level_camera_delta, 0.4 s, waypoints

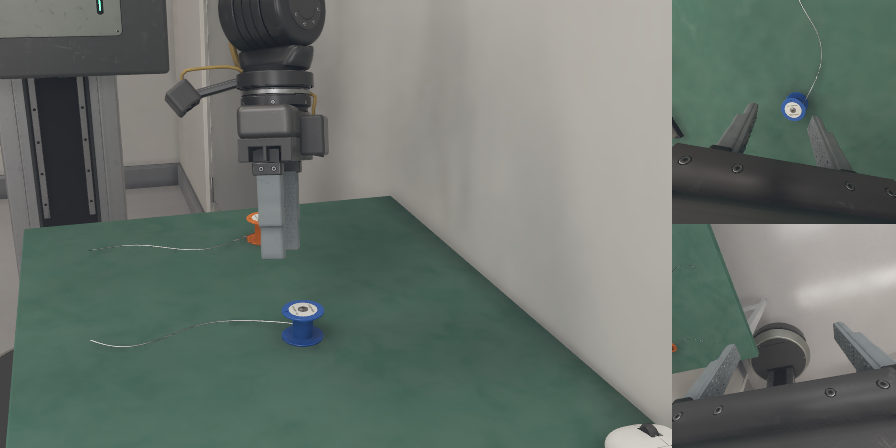R -452 105 675, 0 100 0, -95 0 -32, 110. L -42 281 652, 6 95 -29, 14 28 95, 60. Camera 1138, 1 37 93, 100 -3 0

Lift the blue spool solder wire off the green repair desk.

R500500501 L484511484493482505500
